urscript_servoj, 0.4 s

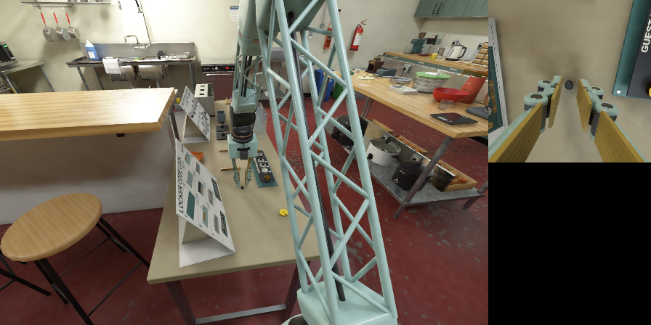R joints 17 35 116 0 29 6, 676 -196 45, 0 0 -100, -39 -92 0, 26. Torso joints 34. Base. Head -31 36. Camera 55 165 680, 69 -41 -59, -51 -86 0
servoj([0.2948, 0.6047, 2.0275, -0.0008, 0.5071, 0.1028])
rq_move(217)
set_torso([0.034])
set_base([0.000, 0.000, 0.0000])
set_head([-0.5380, 0.6285])

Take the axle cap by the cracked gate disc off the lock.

servoj([0.3659, 0.5863, 1.9087, -0.0002, 0.6473, 0.0312])
set_base([0.000, 0.000, -0.0003])
